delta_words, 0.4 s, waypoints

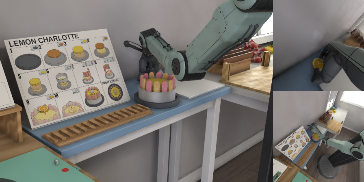R 40 482 1604, -19 98 7, 35 0 93, 27, tips 21 23 130, 22 87 130, 8 52 86, -13 48 76. Base. Camera 486, 1 32 95, 100 -2 0

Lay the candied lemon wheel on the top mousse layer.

R up 21 tipaway 0 close 15t501506497i501494499m500500493r500501495 B500500500
